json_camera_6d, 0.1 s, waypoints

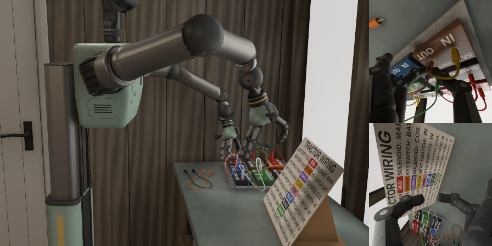R 284 73 1282, 36 90 23, -90 41 -17, 22, tips 0 -20 129, 23 102 129, 0 19 131, -23 102 129. L 252 162 1993, 22 97 -13, 69 -5 73, 4, tips 0 10 143, 23 -78 145, 0 -12 147, -23 -79 145. Base. Camera 606, 1 -98 -19
{"right": {"position": [0.284, 0.073, 1.282], "rotation": [0.246, 0.147, -0.958, -0.898, 0.406, -0.168], "gripper": 0.022, "thumb": [0.000, -0.020, 0.129], "index": [0.023, 0.102, 0.129], "middle": [0.000, 0.019, 0.131], "ring": [-0.023, 0.102, 0.129]}, "left": {"position": [0.252, 0.162, 1.993], "rotation": [-0.694, 0.250, 0.675, 0.686, -0.054, 0.726], "gripper": 0.004, "thumb": [0.000, 0.010, 0.143], "index": [0.023, -0.078, 0.145], "middle": [0.000, -0.012, 0.147], "ring": [-0.023, -0.079, 0.145]}, "base": [0.000, 0.000, 0.000]}

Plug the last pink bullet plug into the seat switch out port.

{"right": {"position": [0.285, 0.073, 1.282], "rotation": [0.248, 0.155, -0.956, -0.899, 0.406, -0.167], "gripper": 0.022, "thumb": [0.000, -0.021, 0.129], "index": [0.023, 0.102, 0.130], "middle": [0.000, 0.019, 0.131], "ring": [-0.023, 0.102, 0.130]}, "left": {"position": [0.254, 0.158, 1.994], "rotation": [-0.709, 0.247, 0.661, 0.681, -0.004, 0.732], "gripper": 0.000, "thumb": [0.000, -0.016, 0.128], "index": [0.023, -0.078, 0.145], "middle": [0.000, 0.030, 0.118], "ring": [-0.023, -0.079, 0.145]}, "base": [0.000, 0.000, 0.000]}
